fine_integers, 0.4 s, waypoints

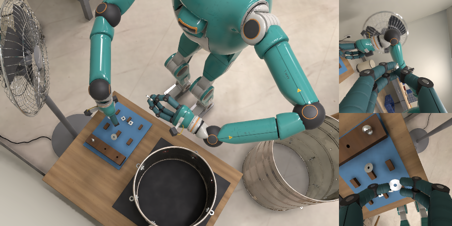R 587 32 46, 0 4 -100, -19 -98 -4, 17, tips 0 -19 130, 12 16 131, -12 15 131. L 471 161 259, 27 -96 7, -38 -4 93, 0, tips 0 6 144, 12 -7 146, -12 -1 145. Base. Camera 753 484 1253, -27 -24 -93, -73 68 4
58740,3220,4564,-30895,2948,86,1742,0,-1903,12999,1151,1565,13080,-1152,1534,13074,47143,16125,25911,15249,-840,5257,0,0,602,14392,1152,-669,14640,-1152,-60,14487,0,0,0

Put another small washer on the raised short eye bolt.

55484,4840,11821,-26807,2802,1780,266,0,-1538,12835,1151,1272,12962,-1152,1242,12957,47139,16063,25906,15253,-845,5261,0,0,-346,13933,1151,168,14201,-1151,573,14211,1,-5,-2
